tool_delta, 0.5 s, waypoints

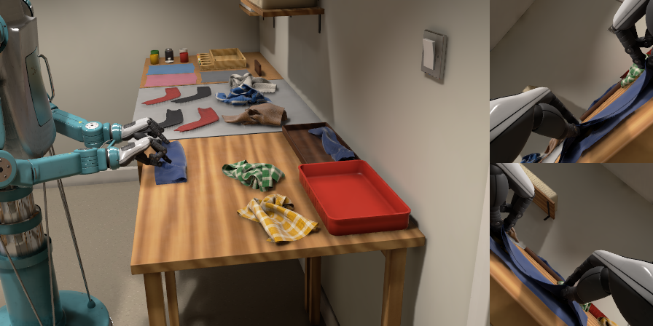R -247 570 1476, 76 62 20, 60 -79 16, 0, tips 16 39 125, 20 52 126, 7 44 69. L -276 568 1650, 78 61 12, -61 79 -9, 0, tips 11 -40 125, 17 -52 126, 6 -44 66. Base. Camera 603, -1 37 93, 100 3 0

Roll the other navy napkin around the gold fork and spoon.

R499499500t500521493i500481492m500500494 L500502500500500500501t505480493i503519492m500499496 B500500500
